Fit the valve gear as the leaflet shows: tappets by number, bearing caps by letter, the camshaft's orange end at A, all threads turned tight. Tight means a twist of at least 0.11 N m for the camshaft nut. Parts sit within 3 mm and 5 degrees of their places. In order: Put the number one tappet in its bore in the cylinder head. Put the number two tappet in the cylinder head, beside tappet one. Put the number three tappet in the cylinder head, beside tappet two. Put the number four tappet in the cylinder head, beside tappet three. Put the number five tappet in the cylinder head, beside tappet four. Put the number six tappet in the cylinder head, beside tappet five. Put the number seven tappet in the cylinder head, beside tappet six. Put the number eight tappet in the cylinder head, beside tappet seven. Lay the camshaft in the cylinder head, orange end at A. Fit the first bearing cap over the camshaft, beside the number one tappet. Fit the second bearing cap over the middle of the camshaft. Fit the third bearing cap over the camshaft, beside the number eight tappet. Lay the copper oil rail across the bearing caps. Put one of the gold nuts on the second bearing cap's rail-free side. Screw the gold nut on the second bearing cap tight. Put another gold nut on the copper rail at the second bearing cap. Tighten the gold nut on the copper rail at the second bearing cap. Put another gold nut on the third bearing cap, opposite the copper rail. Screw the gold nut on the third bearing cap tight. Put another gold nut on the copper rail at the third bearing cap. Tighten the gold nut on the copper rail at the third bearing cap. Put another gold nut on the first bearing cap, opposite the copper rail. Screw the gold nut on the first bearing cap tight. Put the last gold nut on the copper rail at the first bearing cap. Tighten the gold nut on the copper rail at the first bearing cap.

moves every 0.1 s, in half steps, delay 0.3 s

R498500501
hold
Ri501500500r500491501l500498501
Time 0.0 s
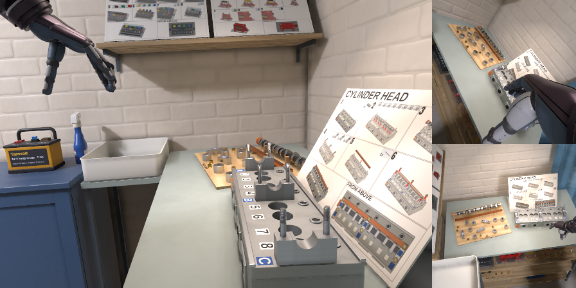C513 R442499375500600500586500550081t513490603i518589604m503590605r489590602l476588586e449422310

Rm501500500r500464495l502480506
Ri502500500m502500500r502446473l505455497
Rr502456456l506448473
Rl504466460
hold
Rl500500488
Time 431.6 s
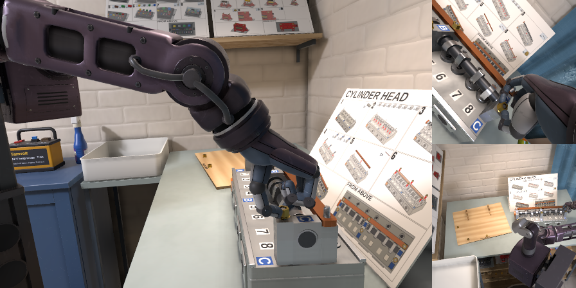C513 R521542330499600500598501518001t508529591i521548592m505538558r492533553l482533548e435479331

Rt505506497
Rt504506497i499494497
hold
Rt501498500i499502500
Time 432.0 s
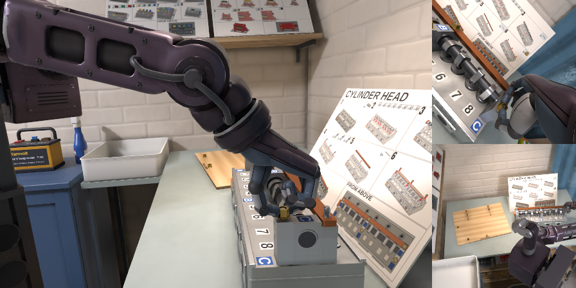C513 R521542330499600500598501518003t513528591i517549592m505538558r492533553l482533548e435479331

Rt501497500i499505500
Rt500497500i500505500
Rt496498499i503503499
Rt492500500i508499500
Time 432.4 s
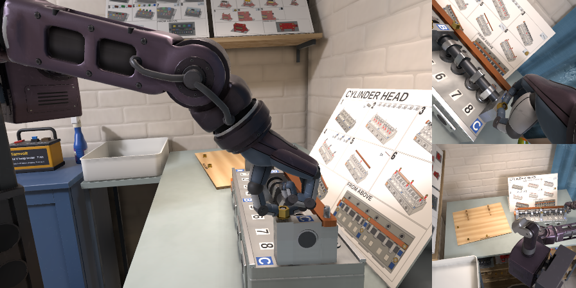C513 R521542330499600500598501518004t515527591i515550592m505538558r492533553l482533548e435479331

Rt489501500i509497500
Rt492503500i506496500
Rt498504499i501494499
Rt504507499i497492498
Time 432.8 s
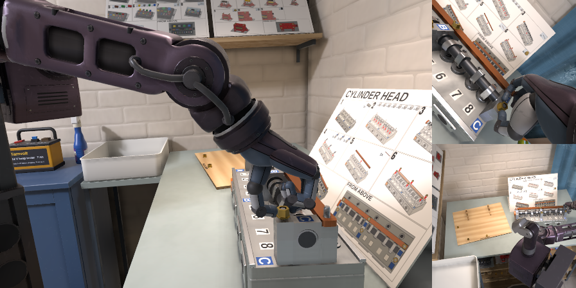C513 R521542330499600500598501518008t510525590i520553592m505538558r492533553l482533548e435479331

Rt506508498i496492497
Rt505506499i496494498
Rt505505499
Rt506505498i496495497
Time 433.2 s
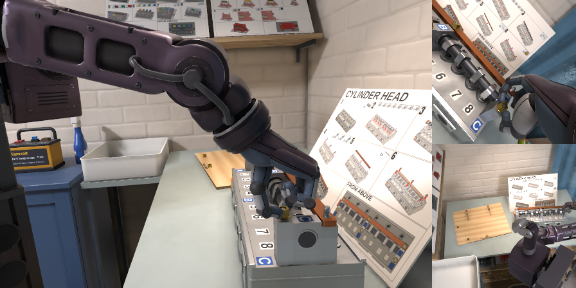C513 R521542330499600500598501518000t507529590i523547591m505538558r492533553l482533548e435479331

Rt506505497
Rt507505497i497495496
Ri496495497
Rt506506497
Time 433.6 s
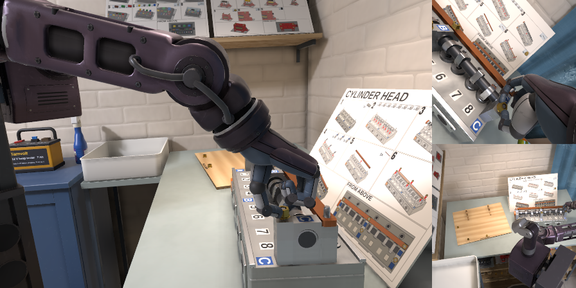C513 R521542330499600500598501518001t508529591i521548593m505538558r492533553l482533548e435479331

Rt505506497
Rt504506497
Rt502498499i499501499
Rt501497499i499504499
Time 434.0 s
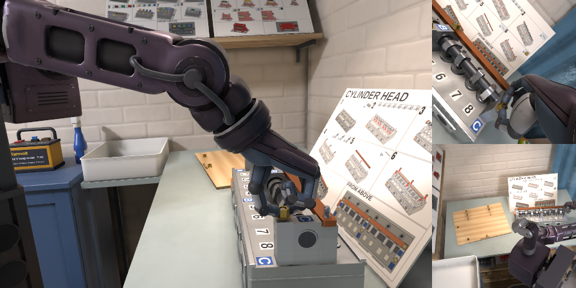C513 R521542330499600500598501518003t514528591i516549593m505538558r492533553l482533548e435479331

Rt501496500i499505500
Rt498498500i502503500
Rt494499500i506500500
Rt490501500i509497500
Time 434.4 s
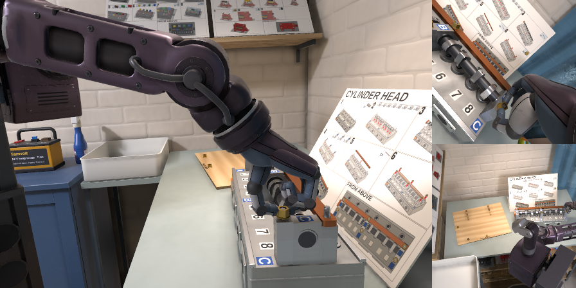C513 R521542330499600500598501518006t516526590i515552592m505538558r492533553l482533548e435479331

Rt490502500i508496500
Rt495504500i503495499
Rt501506499i498494498
Rt505508498i495492497
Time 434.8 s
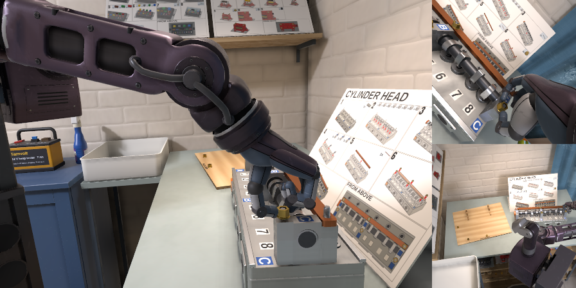C513 R521542330499600500598501518007t509525590i522552592m505538558r492533553l482533548e435479331

Rt507506499
hold
hold
Rt505505498i496495497
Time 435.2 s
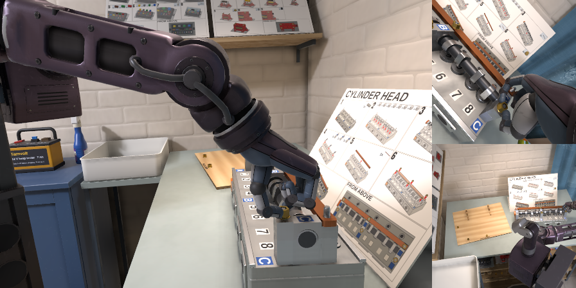C513 R521542330499600500598501518000t506529590i522547591m505538558r492533553l482533548e435479331

Rt506505497
Rt507505497i496495497
Ri497494497
Rt505506497i497494497
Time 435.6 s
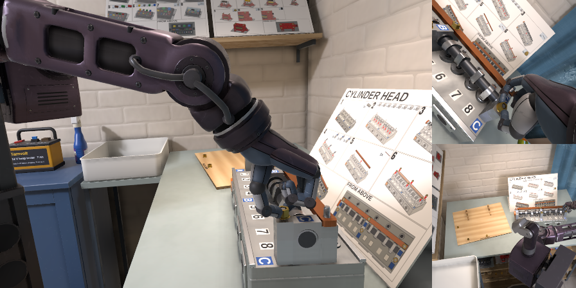C513 R521542330499600500598501518002t509529591i521548592m505538558r492533553l482533548e435479331

Rt504506497
Rt502499500i499500500
Rt501498500i499503500
Rt501497500i499505500
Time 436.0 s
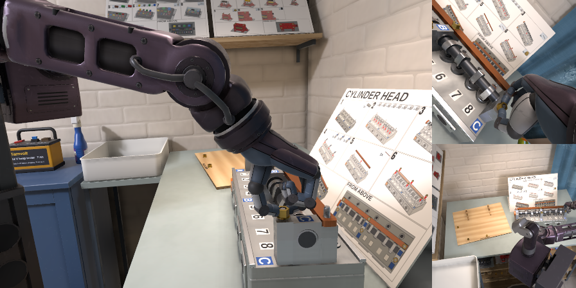C513 R521542330499600500598501518003t514528591i516549592m505538558r492533553l482533548e435479331

Rt499497499i500504499
Rt495498499i504502499
Rt491500500i508498500
Rt490502500i509496500
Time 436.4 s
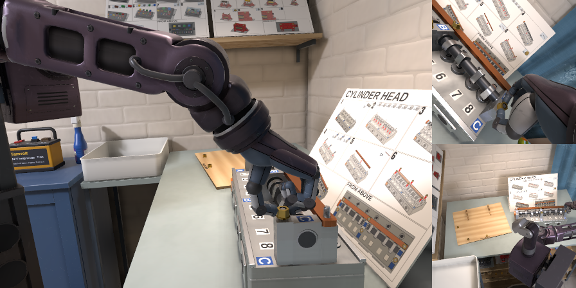C513 R521542330499600500598501518007t516526590i515553592m505538558r492533553l482533548e435479331

Rt494503500i506495500
Rt500505500i501494499
Rt504508499i496493498
Rt505509498i495492497
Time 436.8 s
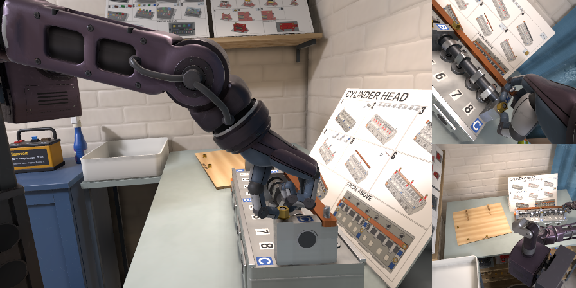C513 R521542330499600500598501518007t506525590i523551592m505538558r492533553l482533548e435479331

Rt505505499i496495498
hold
Rt506505498
Rt506505497i497495497
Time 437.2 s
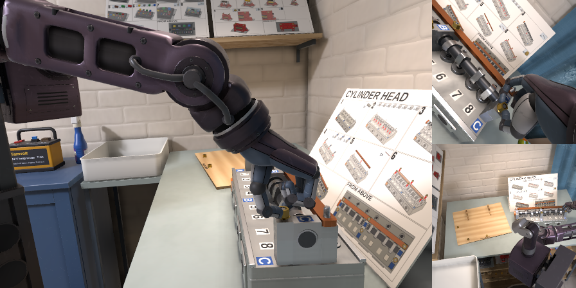C513 R521542330499600500598501518000t507530591i522547592m505538558r492533553l482533548e435479331

Rt506505497i496495497
Rt506505496
Rt506506496i497494496
hold
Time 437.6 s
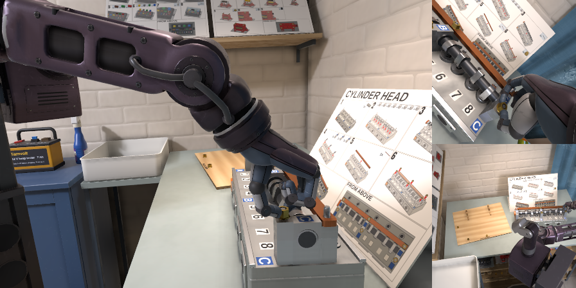C513 R521542330499600500598501518002t510528591i520548593m505538558r492533553l482533548e435479331

hold
Rt500498500i499502500
Rt501497500i499505500
Rt500496500
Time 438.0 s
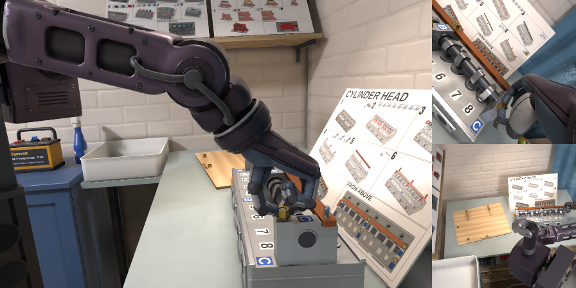C513 R521542330499600500598501518003t515528590i516549592m505538558r492533553l482533548e435479331

Rt497498500i503503500
R500500503t493500500i507500500
Rt490502500i509497499
Rt492503500i507496499
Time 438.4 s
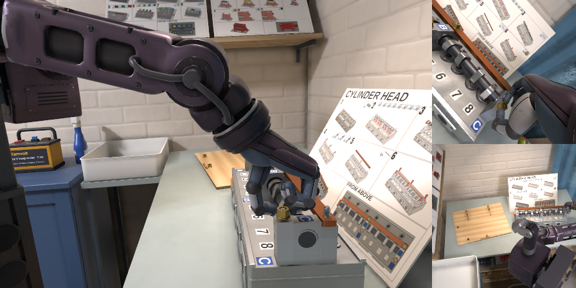C513 R521542330499600500598501518008t516525590i515554592m505538558r492533553l482533548e435479331

Rt496504500i502495499
Rt502506499i498493499
Rt505508498i495492498
Rt506506499
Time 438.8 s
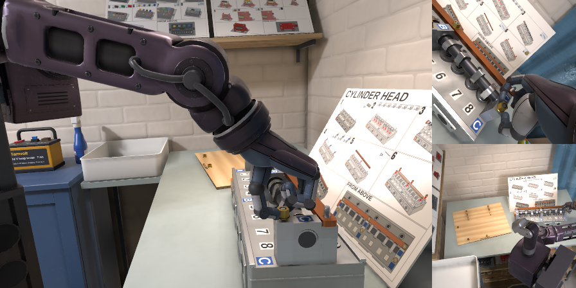C513 R521542330499600500598501518005t506527590i524551591m505538558r492533553l482533548e435479331

hold
Rt506505498
Ri497494496
Rt506505497i496494496
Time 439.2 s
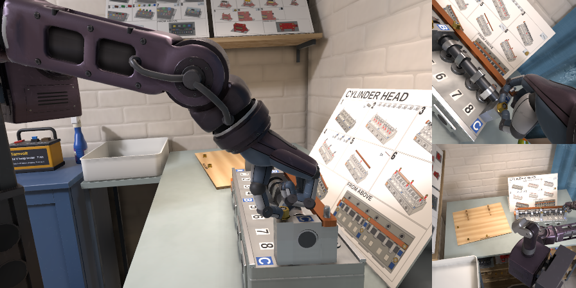C513 R521542330499600500598501518000t507530591i522548592m505538558r492533553l482533548e435479331

Rt507505497
Ri496494497
Rt506506497
hold
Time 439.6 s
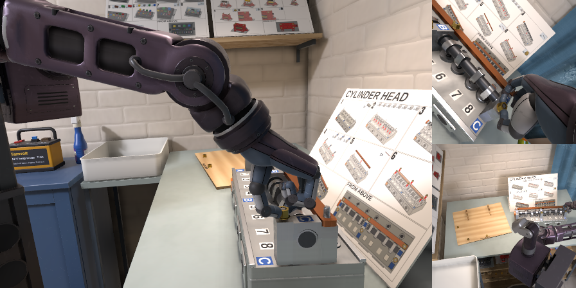C513 R521542330499600500598501518002t510529591i519549593m505538558r492533553l482533548e435479331

Rt501499499i499500499
Rt501497499i500503499
Rt501496499i500505499
Rt498497500i501503500
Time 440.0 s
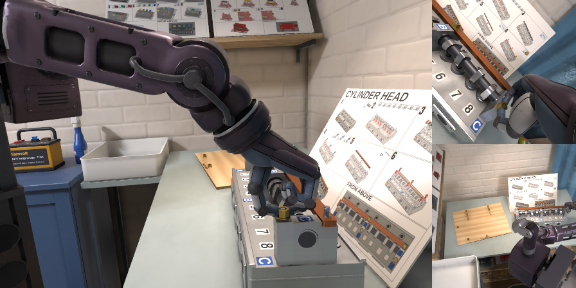C513 R521542330499600500598501518003t516528591i515549593m505538558r492533553l482533548e435479331

Rt494499500i505501500
Rt490501500i508498500
Rt490502500i508497500
Rt495503500i505496499
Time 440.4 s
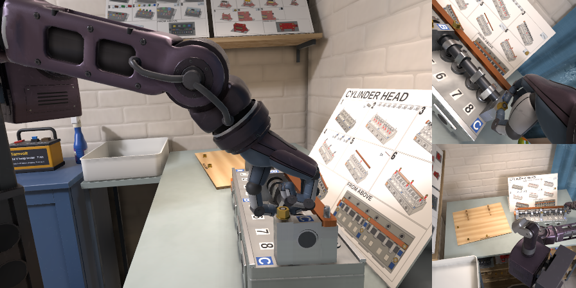C513 R521542330499600500598501518009t515524590i516554592m505538558r492533553l482533548e435479331

Rt501506500i500494499
Rt505508499i496492498
Rt505508498i495492498
Rt505505499
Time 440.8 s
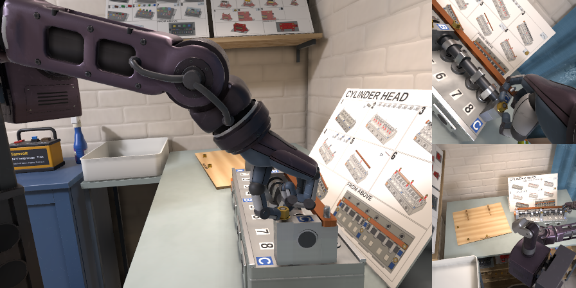C513 R521542330499600500598501518005t505527590i524550591m505538558r492533553l482533548e435479331

Ri497495497
Rt506505498i496495497
Rt506505497
Rt507505497
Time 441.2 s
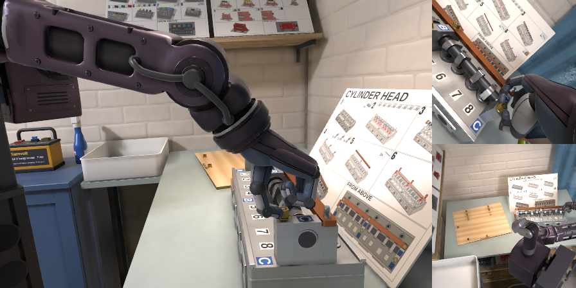C513 R521542330499600500598501518000t507530591i522547592m505538558r492533553l482533548e435479331

Ri497494496
Rt505506496
Rt505506497
Ri500494497
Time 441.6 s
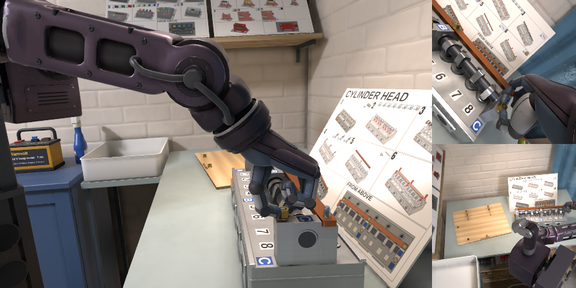C513 R521542330499600500598501518003t512528591i519549593m505538558r492533553l482533548e435479331

Rt501498500i499502500
Rt501496500i499505500
Rt499496499
Rt496498500i503502500
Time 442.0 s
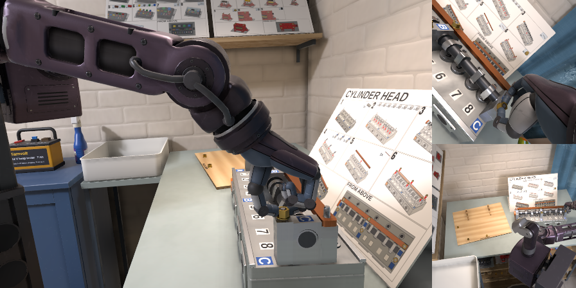C513 R521542330499600500598501518003t516528591i516549592m505538558r492533553l482533548e435479331

Rt492500500i507499500
Rt490502500i509497499
Rt492503500i506496499
Rt498505500i502494499
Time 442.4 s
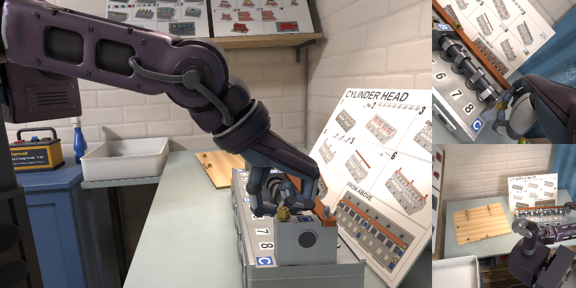C513 R521542330499600500598501518009t514525590i517554592m505538558r492533553l482533548e435479331

Rt503507499i497492498
Rt506508498i495492498
Rt506505498
hold
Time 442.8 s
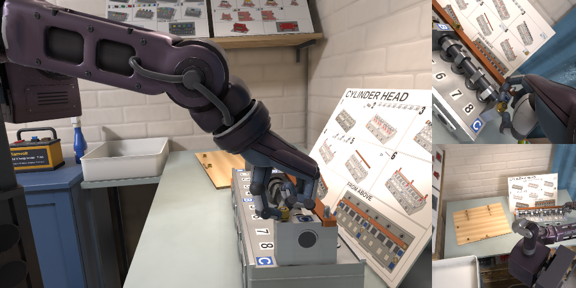C513 R521542330499600500598501518002t506528590i524548591m505538558r492533553l482533548e435479331

Rt506505498i497495497
Rt506505497
Rt506505497i496495497
Rt506505497
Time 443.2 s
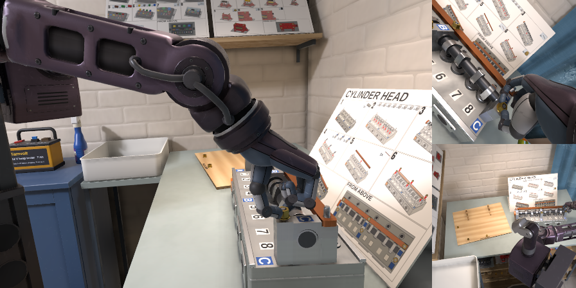C513 R521542330499600500598501518001t508529591i521548592m505538558r492533553l482533548e435479331

Rt506506497
Ri499494497
Rt504506497i499494497
Rt501498499i498501499
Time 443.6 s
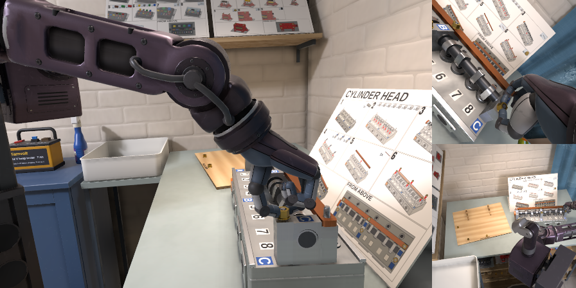C513 R521542330499600500598501518003t513528591i517549593m505538558r492533553l482533548e435479331

Rt501497499i498504499
Rt500496500i499505500
Rt498498500i502503500
Rt494499500i506500500
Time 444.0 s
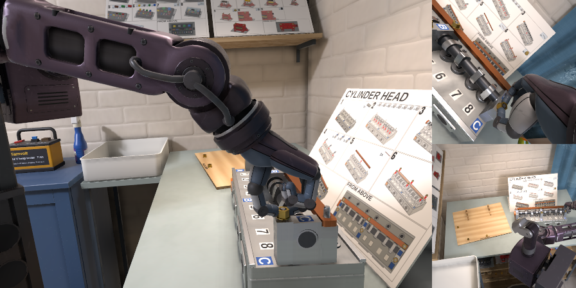C513 R521542330499600500598501518004t515527590i515550592m505538558r492533553l482533548e435479331

Rt490501500i509497500
Rt490502500i508496500
Rt495504500i503495499
Rt501506499i498494498
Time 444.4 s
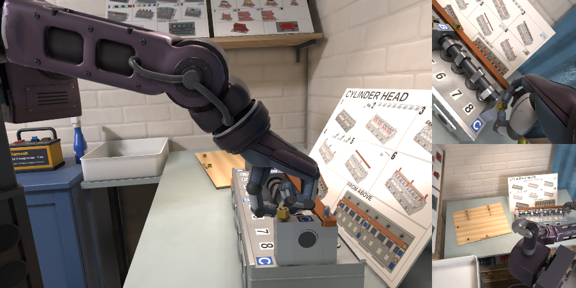C513 R521542330499600500598501518008t512525590i519553592m505538558r492533553l482533548e435479331

Rt505508498i495492497
Rt507506499
hold
hold
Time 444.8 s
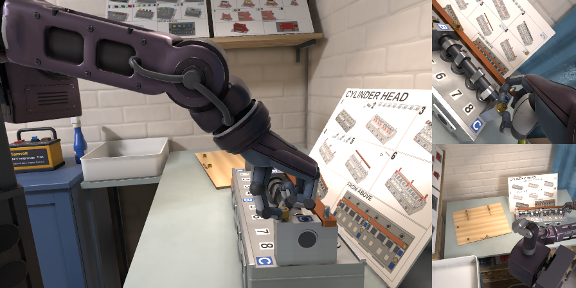C513 R521542330499600500598501518001t506529590i523548591m505538558r492533553l482533548e435479331

Rt506505498i497494497
Rt506505497i496495497
Rt507505497
Ri496494497
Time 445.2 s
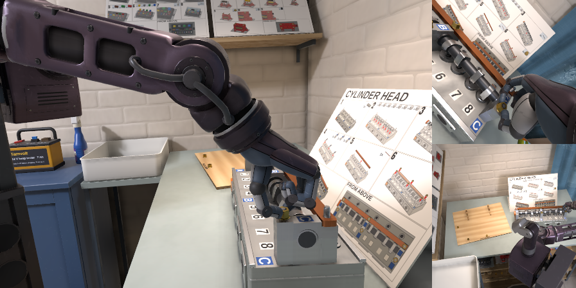C513 R521542330499600500598501518001t508529591i522548592m505538558r492533553l482533548e435479331

Rt505506497
Rt504506497
Rt502499499i498500499
Rt502497499i499503499
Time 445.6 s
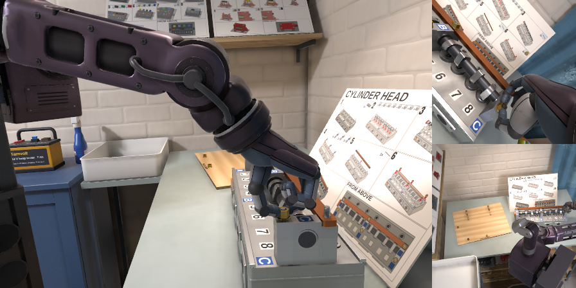C513 R521542330499600500598501518003t513528591i517549593m505538558r492533553l482533548e435479331

Rt502496499i499505499
Rt499497500i500504500
Rt495499500i504501500
Rt491501501i508498500
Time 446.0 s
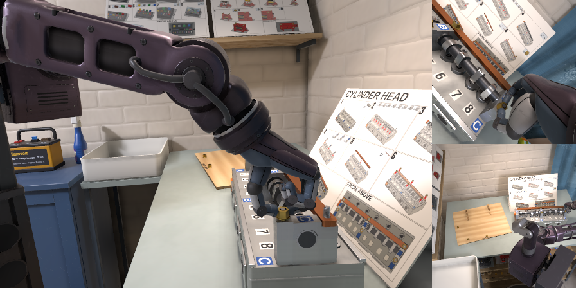C513 R521542330499600500598501518006t516526590i515551592m505538558r492533553l482533548e435479331

Rt490502501i509496500
Rt493503500i505496500
Rt499505499i500494499
Rt504508498i496492498
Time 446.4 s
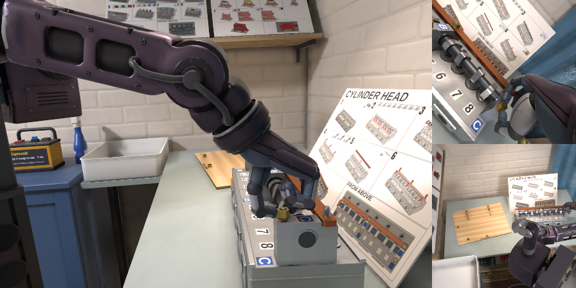C513 R521542330499600500598501518008t510525590i521553592m505538558r492533553l482533548e435479331

Rt506508498i496492497
R500500503t505505499
Rt506505498i497495497
Ri496495497
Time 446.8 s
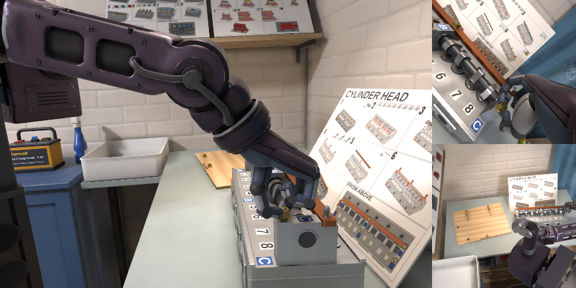C513 R521542330499600500598501518000t507530590i523547592m505538558r492533553l482533548e435479331

Rt506504498i495495497
Rt506505498i495495497
Rt507505497
Ri497494497
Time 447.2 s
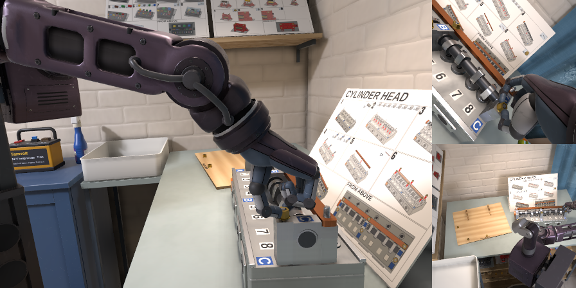C513 R521542330499600500598501518001t509529590i522548592m505538558r492533553l482533548e435479331

Rt505506497
hold
Rt501498500i500501499
Rt500497500i499505500
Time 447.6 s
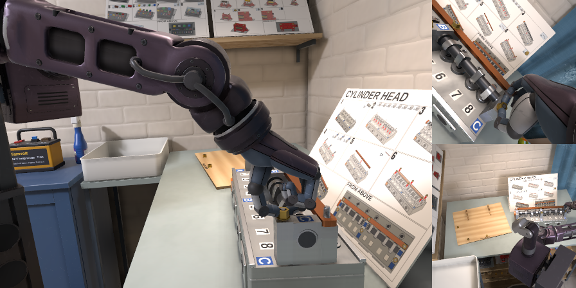C513 R521542330499600500598501518003t515528590i516549592m505538558r492533553l482533548e435479331

Rt499496500
Rt496498500i502503500
Rt493500500i507500499
Rt490501500i509497499
